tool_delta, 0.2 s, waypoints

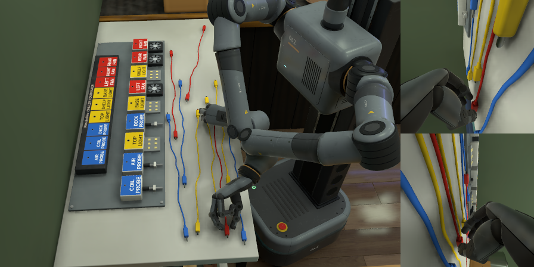R 45 1018 1017, -8 60 80, -98 -18 3, 19, tips 17 29 123, 25 64 124, 6 64 124, -13 40 67. L 75 1018 589, 1 61 -80, 97 19 16, 19, tips 17 -29 123, 25 -65 124, 6 -64 124, -13 -41 67. Base. Camera 1040, 0 74 67, 100 0 0

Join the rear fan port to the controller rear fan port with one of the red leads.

R504499504500500500494t500504500i500497500m500497500r500500500 L504501503500500500494t500496500i500503500m500503500r500500500 B500500500
